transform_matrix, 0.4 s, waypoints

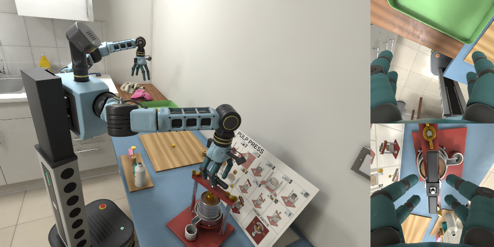R 164 -689 1040, 0 0 -100, -99 13 0, 39, tips 19 -28 131, 19 28 131, -19 28 131, -19 -28 131. L 536 198 1132, 0 0 -100, 0 -100 0, 112, tips 19 66 131, 19 -66 131, -19 -66 131, -19 66 131. Base. Camera -354 -947 1508, 70 56 -45, 66 -75 10
right matrix: -0.130 -0.992 -0.003 0.164 -0.992 0.130 0.001 -0.689 -0.001 0.003 -1.000 1.040; gripper: 0.039; thumb: 0.019 -0.028 0.131; index: 0.019 0.028 0.131; middle: -0.019 0.028 0.131; ring: -0.019 -0.028 0.131
left matrix: 1.000 0.000 -0.002 0.536 0.000 -1.000 0.002 0.198 -0.002 -0.002 -1.000 1.132; gripper: 0.112; thumb: 0.019 0.066 0.131; index: 0.019 -0.066 0.131; middle: -0.019 -0.066 0.131; ring: -0.019 0.066 0.131
base: 0.000 0.000 0.000

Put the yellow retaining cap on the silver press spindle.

right matrix: -0.130 -0.992 -0.003 0.211 -0.992 0.130 0.001 -0.614 -0.001 0.003 -1.000 1.070; gripper: 0.040
left matrix: 1.000 0.000 -0.003 0.536 0.000 -1.000 0.001 0.199 -0.003 -0.001 -1.000 1.132
